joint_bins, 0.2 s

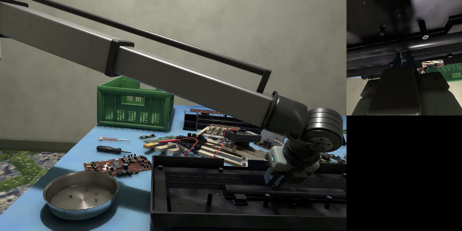R joints 22 78 311 311 33 -93 64, 1064 -288 39, 0 59 -81, -100 0 0, 15. Camera 746 -846 342, 9 96 -26, 99 -7 8

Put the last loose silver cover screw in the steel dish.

128 127 128 128 128 128 128 40
